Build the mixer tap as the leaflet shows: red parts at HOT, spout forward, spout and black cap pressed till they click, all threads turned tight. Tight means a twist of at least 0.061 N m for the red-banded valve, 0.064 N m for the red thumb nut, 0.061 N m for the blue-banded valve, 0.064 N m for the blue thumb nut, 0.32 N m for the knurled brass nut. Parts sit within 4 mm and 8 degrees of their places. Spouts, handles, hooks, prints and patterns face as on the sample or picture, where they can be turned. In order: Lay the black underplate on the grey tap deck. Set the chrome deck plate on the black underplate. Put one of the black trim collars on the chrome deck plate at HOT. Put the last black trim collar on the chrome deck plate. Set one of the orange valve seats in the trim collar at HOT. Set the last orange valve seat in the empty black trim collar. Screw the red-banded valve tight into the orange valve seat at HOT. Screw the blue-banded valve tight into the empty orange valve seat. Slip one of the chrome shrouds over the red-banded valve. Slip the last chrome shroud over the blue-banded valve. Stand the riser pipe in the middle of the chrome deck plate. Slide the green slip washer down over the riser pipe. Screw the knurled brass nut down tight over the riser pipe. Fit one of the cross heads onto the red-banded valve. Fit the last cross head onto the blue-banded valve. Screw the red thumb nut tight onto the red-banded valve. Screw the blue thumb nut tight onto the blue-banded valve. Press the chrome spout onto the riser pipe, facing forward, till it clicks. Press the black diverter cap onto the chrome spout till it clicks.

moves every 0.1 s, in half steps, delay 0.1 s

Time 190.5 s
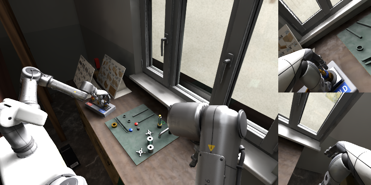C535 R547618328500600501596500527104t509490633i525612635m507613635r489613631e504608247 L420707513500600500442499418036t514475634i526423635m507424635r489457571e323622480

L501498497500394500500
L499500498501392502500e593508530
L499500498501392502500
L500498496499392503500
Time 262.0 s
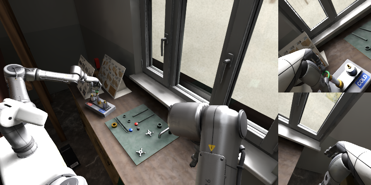C535 R548618328500600501596500527104t509490633i525612635m507613635r489613631e504608247 L404684525500600500422500437010t517467623i518431624m507452568r489454560e308611469

hold
hold
L501500497
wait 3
L499498498507500501500
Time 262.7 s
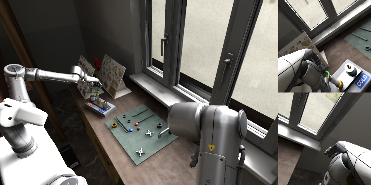C535 R548618328500600501596500527104t509490633i525612635m507613635r489613631e504608247 L404684525500600500422500437010t517467623i518431624m507452568r489454560e308611469

L499498498512500501500
L498498496513500500500
L498498496511500499500
L499498498506500499500
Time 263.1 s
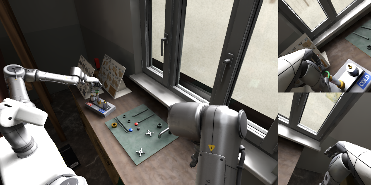C535 R548618328500600501596500527104t509490633i525612635m507613635r489613631e504608247 L404684525500600508422505438010t517467623i518431624m507452568r489454560e306612468

L499498498
hold
hold
L497498499495500498500
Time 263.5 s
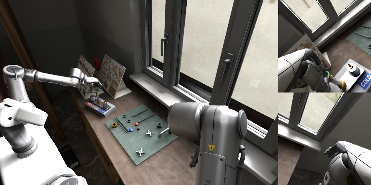C535 R548618328500600501596500527104t509490633i525612635m507613635r489613631e504608247 L404684525500600509422506438010t517467623i518431624m507452568r489454560e306612468

L497500499487500497500
L497500499485500496500
L497498499487500497500
hold
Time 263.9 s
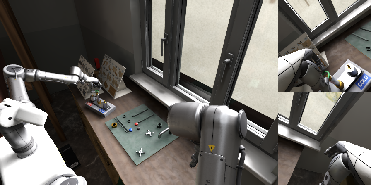C535 R548618328500600501596500527104t509490633i525612635m507613635r489613631e504608247 L404684524502600500422502437010t517467623i518431624m507452568r489454560e307611468

hold
hold
L499498498507500501500
L499498498512500501500
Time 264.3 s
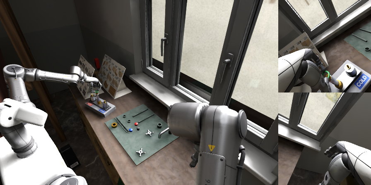C535 R548618328500600501596500527104t509490633i525612635m507613635r489613631e504608247 L404684525502600502422502437010t517467623i518431624m507452568r489454560e307611468

L499498498513500500500
L499498498512500501500
L499498498507500501500
hold
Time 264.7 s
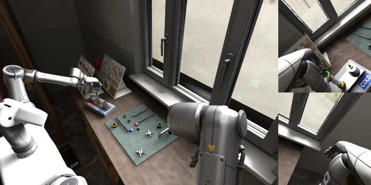C535 R548618328500600501596500527104t509490633i525612635m507613635r489613631e504608247 L404684525501600510422507438010t517467623i518431624m507452568r489454560e306612468

hold
hold
L499502498
L499508498
L499510498
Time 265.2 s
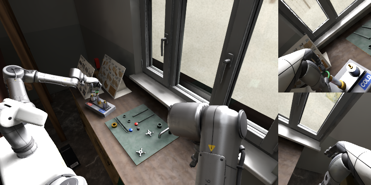C535 R548618328500600501596500527104t509490633i525612635m507613635r489613631e504608247 L404685525501600510422507438010t517467623i518431624m507452568r489454560e306612468

L499510498
L497508499
L497506499
L499508498
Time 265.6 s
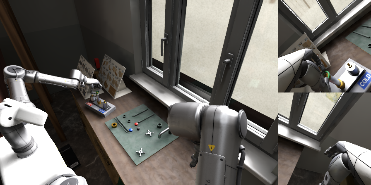C535 R548618328500600501596500527104t509490633i525612635m507613635r489613631e504608247 L404687525501600510422507438010t517467623i518431624m507452568r489454560e306613468

L499510498499500498500
L497510499496500497500
L497508499
L497508499498500496500
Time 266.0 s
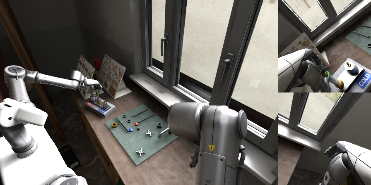C535 R548618328500600501596500527104t509490633i525612635m507613635r489613631e504608247 L404689525502600508422507438010t517467623i518431624m507452568r489454560e307613469

L497510499498500496500
L497510499497500499500
L497508499497500499500
hold
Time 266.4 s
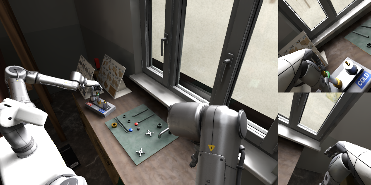C535 R548618328500600501596500527104t509490633i525612635m507613635r489613631e504608247 L404692525503600506422507438010t517467623i518431624m507452568r489454560e307614469

hold
hold
L498502501492502493500
L496506502482502487500
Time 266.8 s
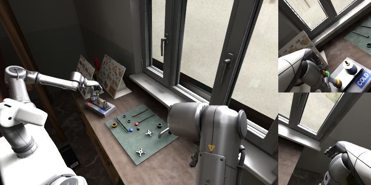C535 R548618328500600501596500527104t509490633i525612635m507613635r489613631e504608247 L404692525506600503422507438010t517467623i518431624m507452568r489454560e307614469

L495510503478502482500e507490501
L495510503476502479500
L496508504476502479500
L495512503475502481500
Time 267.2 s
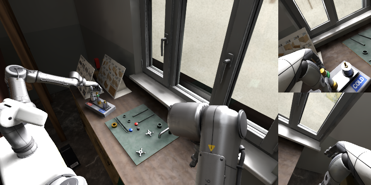C535 R548618328500600501596500527104t509490633i525612635m507613635r489613631e504608247 L404694525520597486422507438010t517467623i518431624m507452568r489454560e308612469

L496514502476502483500
L498516501479502486500
L499524498488500490500
L499532498
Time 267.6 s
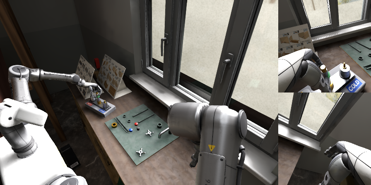C535 R548618328500600501596500527104t509490633i525612635m507613635r489613631e504608247 L404700525531591472422507437010t517467623i518431624m507452568r489454560e311615472

L499534498
L499532498
L498528496
L499520498
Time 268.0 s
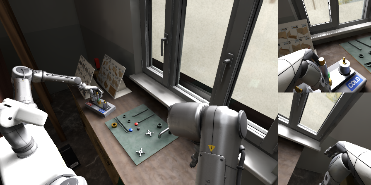C535 R548618328500600501596500527104t509490633i525612635m507613635r489613631e504608247 L404706525530591472422507437010t517467623i518431624m507452568r489454560e313617474

hold
hold
hold
hold
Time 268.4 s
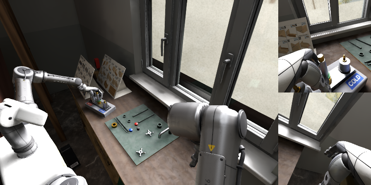C535 R548618328500600501596500527104t509490633i525612635m507613635r489613631e504608247 L404707525530591472422507437010t517467623i518431624m507452568r489454560e313618474

Lt501495499i501505498m500499499
Lt500498499i500502499m500499500
Lt500501500i500499500m500501500
Lm500501501
Lt500502500i500498500
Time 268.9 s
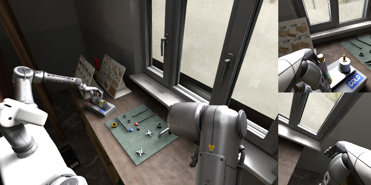C535 R548618328500600501596500527104t509490633i525612635m507613635r489613631e504608247 L404707525530591472422507437010t517468623i518431624m507452568r489454560e313618474

Lt499503500i499497500m500500504r500501504
Lt499506500i499494500m500500506r500501506
Lm500501508r500501507
Li500497499m500500506r500501506
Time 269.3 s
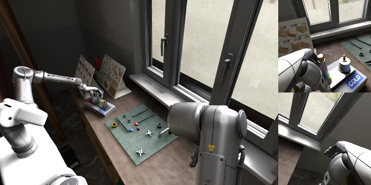C535 R548618328500600501596500527104t509490633i525612635m507613635r489613631e504608247 L404707525530591472422507437018t516473623i517425624m507453575r489455566e313618474

Lm500500505r500501505
hold
Lm500500502r500501502
hold
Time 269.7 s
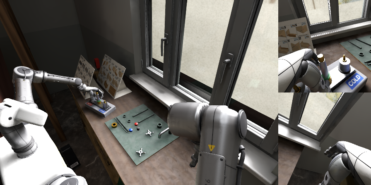C535 R548618328500600501596500527104t509490633i525612635m507613635r489613631e504608247 L404707525530591472422507437019t516474623i517424623m507453580r489457571e313618474

hold
L499496498
L499480498
L499462498
L498450496
L498446496
